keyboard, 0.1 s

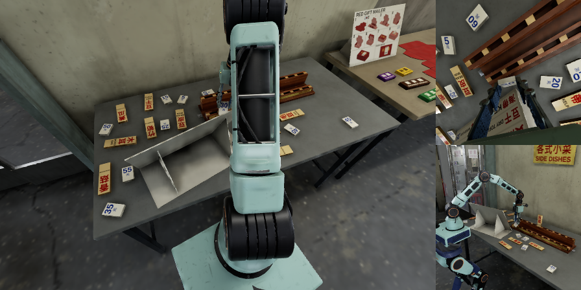R 32 557 660, -17 99 1, 98 17 10, 40. Base. Camera 1459, 0 80 60, 100 0 0

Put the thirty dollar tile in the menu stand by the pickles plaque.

> d27 r4 w13 i3 q2 x11
